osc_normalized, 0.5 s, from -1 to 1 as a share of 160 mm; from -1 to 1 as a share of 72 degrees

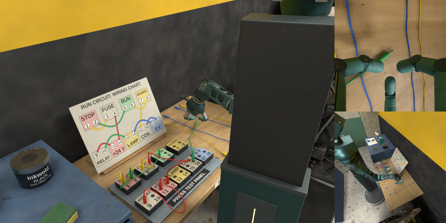R 338 431 50, 48 14 -87, 67 -70 25, 24, tips 0 -20 137, 17 10 136, -17 10 136. Base. Camera -760 -72 757, 74 47 -48, 51 -86 -4

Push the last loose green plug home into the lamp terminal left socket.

[0.061, 0.050, -0.259, 0.003, -0.001, -0.008, 0.68, 0.000, 0.000, 0.000, 0.000, 0.000, 0.000, 0.000, 0.000, 0.000, 0.000, 0.000, 0.000]
